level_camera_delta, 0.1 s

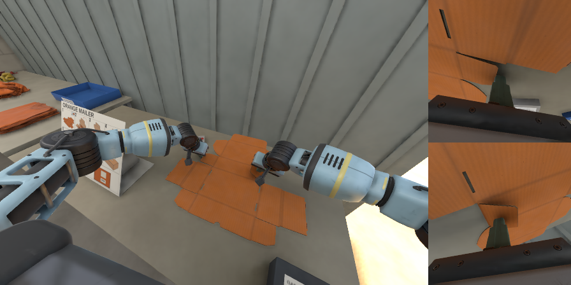R 199 492 404, -4 88 47, -90 -23 36, 0. L -67 516 515, 20 90 38, -92 4 39, 0. Base. Camera 534, 0 64 77, 100 0 0

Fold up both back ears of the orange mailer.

R487519506494500485500 L500501500500500500500 B500500500
